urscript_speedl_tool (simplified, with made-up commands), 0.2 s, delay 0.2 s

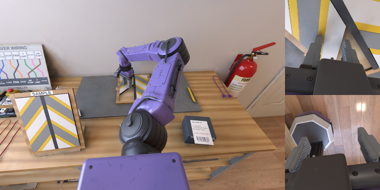R 348 447 -370, 0 100 0, 7 0 -100, 94. L -100 554 653, 0 100 0, 76 0 -65, 40. Base. Head 86 45. Camera 592, 0 71 71, 100 0 0

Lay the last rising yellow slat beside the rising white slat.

right: speedl(in_tool([0.000, 0.000, 0.000, 0.00, 0.00, 0.00]), a=5)
right: rq_move(0)
left: speedl(in_tool([0.074, 0.127, -0.029, 0.00, 0.00, -0.28]), a=5)
left: rq_move(135)
set_base([0.000, 0.000, 0.00])
set_head([0.00, 0.00])
